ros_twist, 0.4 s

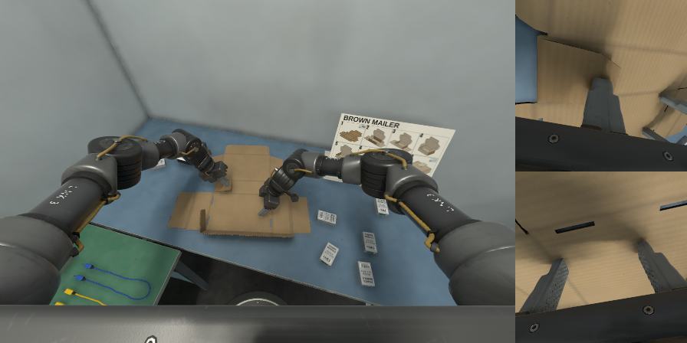R 524 -17 18, 1 38 -92, -100 4 0, 79. L 617 140 35, -2 -45 -89, -4 -89 45, 0. Base. Head 0 52. Camera 123 -1 751, 62 0 -79, 0 -100 0

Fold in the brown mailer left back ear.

right_twist: {linear: {x: 0.000, y: 0.000, z: 0.000}, angular: {x: 0.00, y: 0.00, z: 0.00}}
right_gripper: {position: 0.080}
left_twist: {linear: {x: -0.002, y: 0.010, z: 0.041}, angular: {x: 0.09, y: 0.00, z: 0.00}}
left_gripper: {position: 0.000}
cmd_vel: {linear: {x: 0.000, y: 0.000}, angular: {z: 0.002}}
head: {pan: 0.00, tilt: 0.00}
